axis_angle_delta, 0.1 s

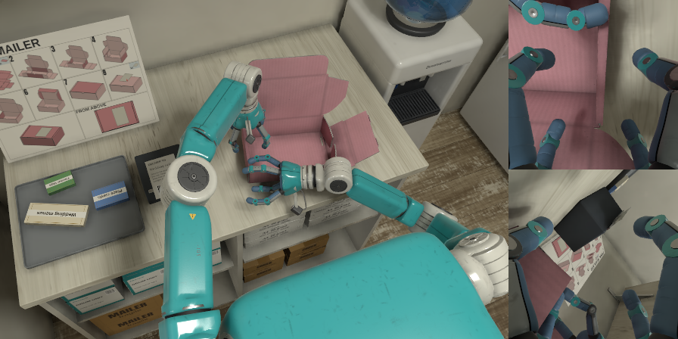R 453 26 933, 39 90 -22, 0 23 97, 92, tips 0 -53 123, 53 0 123, 0 53 123, -53 0 123. L 568 -7 960, -1 -7 -100, -53 85 -6, 90, tips 0 52 123, 51 0 123, 0 -51 123, -51 0 123. Base. Camera -70 240 1901, 48 -20 -85, -35 -94 2

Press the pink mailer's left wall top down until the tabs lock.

right position: 0.0 0.0 -1.3; rotation: -0.14 0.99 0.00 3.1; gripper: 9.3; thumb: 0.0 0.0 0.0; index: 0.0 0.0 0.0; middle: 0.0 0.0 0.0; ring: 0.6 0.0 0.1
left position: 0.0 -1.0 1.6; rotation: -0.96 0.23 0.17 14.8; gripper: 9.3; thumb: 0.0 0.1 0.0; index: 0.2 0.0 0.0; middle: 0.0 -0.2 0.0; ring: -0.2 0.0 0.0
base: 0.0 0.0 0.0
